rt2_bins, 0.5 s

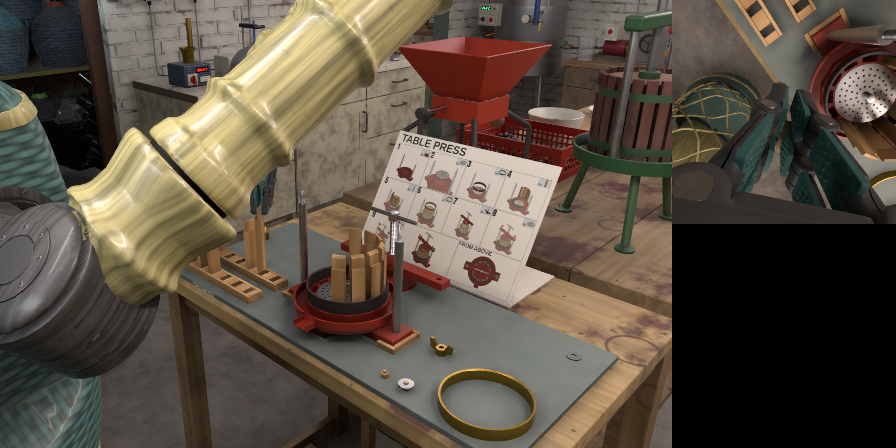R 606 1 248, 0 1 -100, 46 -89 -1, 6. Base. Camera -211 -692 652, 77 50 -39, 55 -84 0

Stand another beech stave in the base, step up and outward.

0 118 81 142 128 127 201 255 128 128 128
